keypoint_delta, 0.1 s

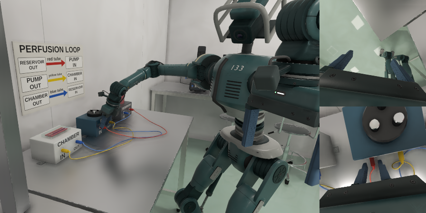R -265 390 978, -36 93 11, 29 -1 96, 30. L 202 160 302, 0 100 0, -39 0 92, 110. Base. Camera 454, 1 27 96, 100 -5 0

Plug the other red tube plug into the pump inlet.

R523473493 L500500500
